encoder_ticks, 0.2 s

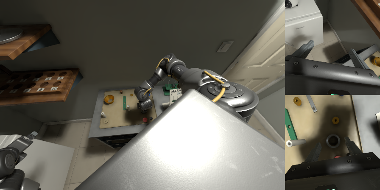R joints 66 37 -118 113 -66 -54 23, 401 -318 87, 30 -23 -93, -59 -81 0, 73. L joints 12 1 11 135 -27 -102 29, 513 324 337, 69 21 -70, 29 -96 0, 110. Torso joints 945. Base. Head -41 54. Camera 107 -47 812, 45 -38 -81, -65 -76 0
2804,2473,708,3329,1292,1438,2311,73,2182,2058,2173,3587,1743,884,2383,110,945,0,0,2048,1587,2660

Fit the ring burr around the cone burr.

2770,2469,707,3280,1366,1426,2236,76,2181,2058,2174,3586,1744,885,2381,110,945,0,0,2048,1587,2660
